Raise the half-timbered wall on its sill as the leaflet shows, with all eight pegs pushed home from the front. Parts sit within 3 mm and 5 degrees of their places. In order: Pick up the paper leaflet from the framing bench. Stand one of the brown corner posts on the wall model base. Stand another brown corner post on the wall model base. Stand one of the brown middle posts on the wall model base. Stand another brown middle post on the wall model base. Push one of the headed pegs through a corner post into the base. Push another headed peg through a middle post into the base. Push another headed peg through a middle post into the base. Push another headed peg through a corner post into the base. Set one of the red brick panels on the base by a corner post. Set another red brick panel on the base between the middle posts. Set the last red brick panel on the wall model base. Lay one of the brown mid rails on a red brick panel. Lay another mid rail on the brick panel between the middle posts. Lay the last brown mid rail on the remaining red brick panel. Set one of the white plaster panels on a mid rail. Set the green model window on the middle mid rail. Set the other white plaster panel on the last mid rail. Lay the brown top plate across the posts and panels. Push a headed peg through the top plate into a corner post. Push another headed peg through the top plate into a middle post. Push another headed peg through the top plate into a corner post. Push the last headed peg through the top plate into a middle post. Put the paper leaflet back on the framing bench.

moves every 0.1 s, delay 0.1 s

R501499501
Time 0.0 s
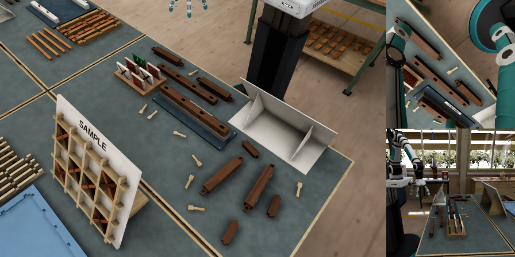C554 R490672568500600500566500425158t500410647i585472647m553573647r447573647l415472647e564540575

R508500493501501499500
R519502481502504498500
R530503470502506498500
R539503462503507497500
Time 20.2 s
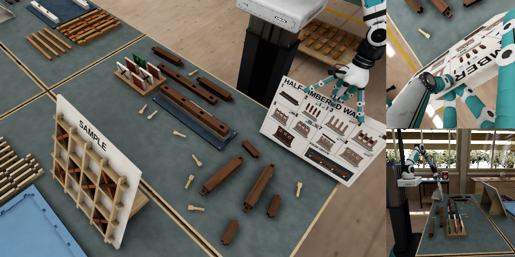C554 R624677407476594475564534569000t500493646i600467640m506506646r494506647l400467640e607554496

Rt498519487
Rt498519487
R498503502t498519487r510484487
R496509504t498519487
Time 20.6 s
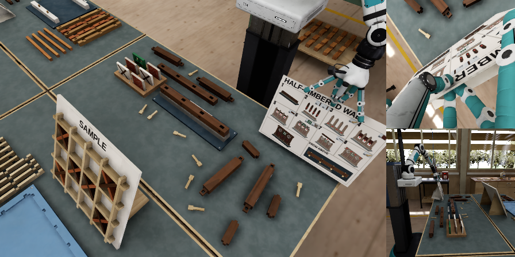C554 R624677407476594475564534568000t500493646i600467640m506506646r494506647l400467640e607554496

R497512507t498519487
R501512509t498519487
R507511511t498519487
R512508512t498519487
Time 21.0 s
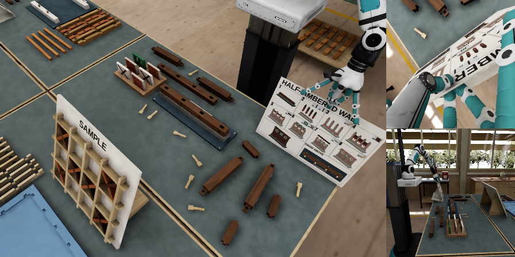C554 R623682410476594475564534568000t500493646i600467640m506506646r494506647l400467640e607555495

R514509513t498519487
R514509512t498519487
R512508510t498519487m488483486
R509505508t498519487
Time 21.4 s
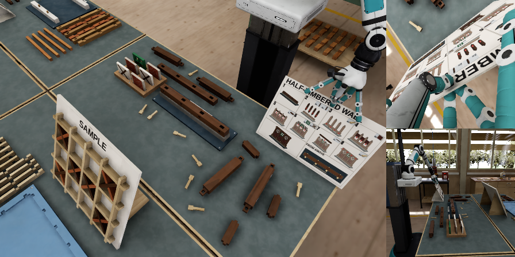C554 R630686415476594475564535568000t500493646i600467640m505506646r494506647l400467640e611556496

R506503507t498518487
R504502505t498518487
R502500503t498518488
Rt498518488m489482486
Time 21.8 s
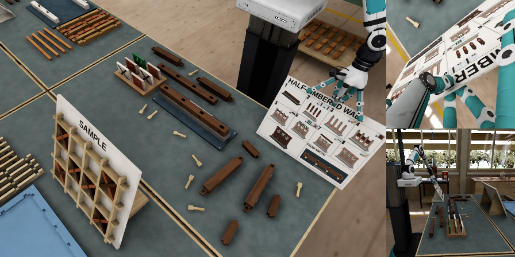C554 R632688417476594475564535568000t500493645i600467640m505506646r494506647l400467640e613557496

Rt498518488
Rt497518488
Rt497518488
Rt497518488
R499499501t497518488
Rt497518487
Rt497518488
Rt497518488
Rt497518488
Rt497518488
R499500500t499509494m494490493r506491494
Rt500500499m500499500r500499500
Rt500499500m500501500r500501500
R499500501r500500499
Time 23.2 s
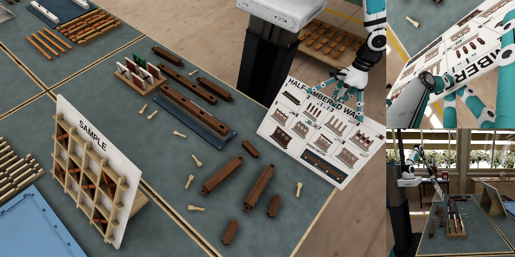C554 R632688417476594475564535568002t500492646i600467640m506507647r493507648l400467640e613557496

Rt500499500m500500499r500500499
Rm501500499r500500499
Rt500495500i501500499m503503499r498503499l499500499
Rt500490500i506498495m505507499r496506499l494498495
Rt500488500i507498495m508511499r494509499l493498495
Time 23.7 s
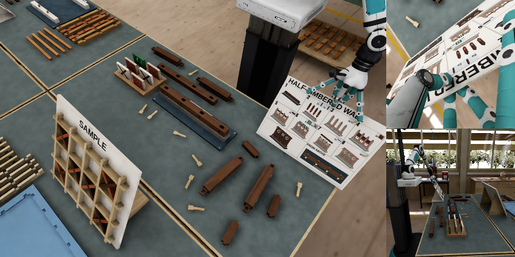C554 R632688417476594475564534568009t500488646i600468640m508510646r492510647l400468640e613557496

Rt500488501i509497493m510514499r492512499l491497493
Rt500490501i508497493m508512500r492512499l492497493
Rm504505501r496507500
Rm500501502r499502501
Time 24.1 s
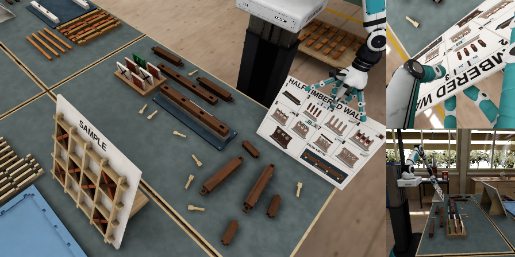C554 R632688416476594475564534568039t500474647i610464632m517524645r483522646l390464632e613557496

Rl497499497
R502494503i503499497
R505485507m499499500
R506480509
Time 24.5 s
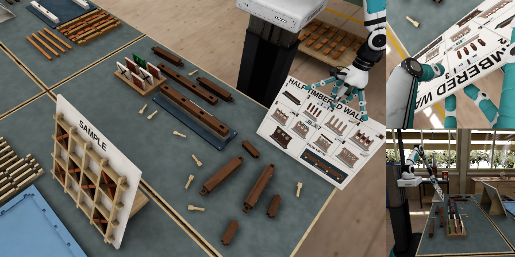C554 R633686417476594475564534568040t500472647i611464631m517523647r483523647l389464631e613556497

R506482509
R505487506
hold
hold
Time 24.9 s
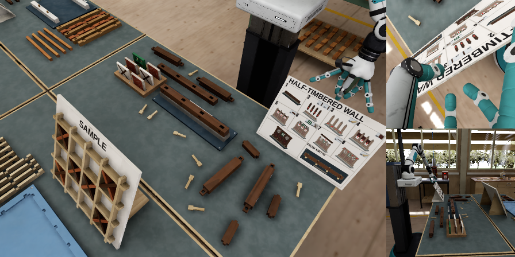C554 R635680420476594475564535568040t500472647i611464630m516523647r483523647l389464631e612553501

hold
hold
Rt500511502i504499496m506507500r495508500l496499496
Rt500518495i492503507m506508500r494509500l507503506
Rt500526486i490503508m507509501r494509501l510503508
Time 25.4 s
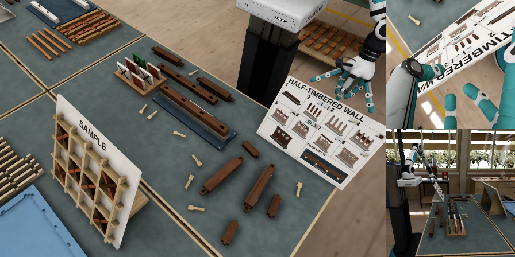C554 R635680420476594475564534568040t500474648i612464630m517524647r483524647l388464630e612553501

Rt500529478i485505512m507510501r493510501l515505511
Rt500524480i484505510m507510500r492510500l516505510
Rt500518483i484505509m507510500r493510500l516505509
Rt500515484i483505508m507510499r493510499l517505508
